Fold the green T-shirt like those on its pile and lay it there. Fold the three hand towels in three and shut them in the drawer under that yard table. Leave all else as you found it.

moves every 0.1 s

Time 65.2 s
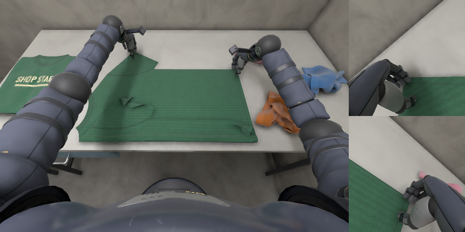C560 R573628388499600499500501600031t515524624i521570625m504570625r487570621l472572610e601596291 L447628418500600500501500400031t515476624i521430625m504430625r487430622l472428609e432578315 E500560

hold
hold
hold
L500502500
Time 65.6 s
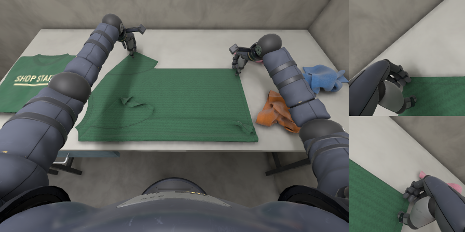C560 R573627388499600499500501600031t515524624i521570625m504570625r487570621l472572610e601596291 L447627418500600500501500400031t515476624i521430625m504430625r487430622l472428609e432578315 E500560

R499502500
R498504502 L499504502
R497507504501500499500 L499507503500501500500
R498509503 L499507502
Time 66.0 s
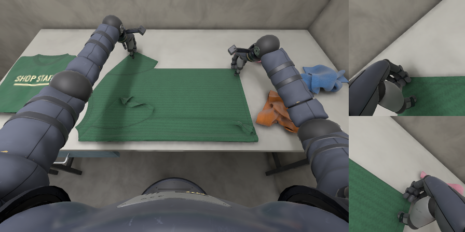C560 R573629389500600500500500600031t515524624i521570625m504570625r487570621l472572610e600597291 L447629419500600500500500400031t515476624i521430625m504430625r487430622l472428609e434577316 E500560

R500510501 L500505501
R500507500 L500502500
hold
R501506500m500501500 L500503501499500500500
